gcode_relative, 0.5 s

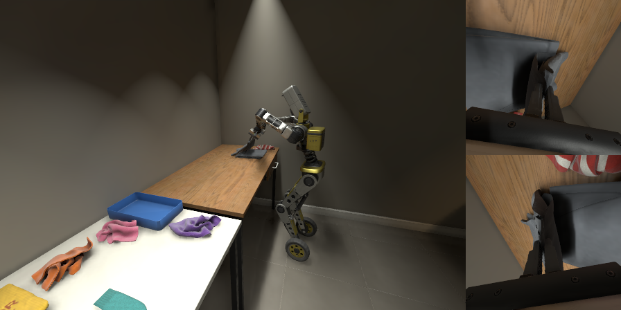R 583 -234 991, 49 31 -81, -82 -16 -55, 6. L 542 -39 990, 57 -9 -82, 82 17 55, 6. Base. Camera -311 1650 1430, 51 -81 -29, -85 -52 -3

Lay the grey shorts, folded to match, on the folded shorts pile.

T1 G91 G1 X-37.1 Y-7.4 Z-31.3 A0.7 B-4.5 C-0.2 S4.4
T2 G91 G1 X-36.2 Y-6.9 Z-31.0 A1.1 B-4.8 C-0.2 S4.9
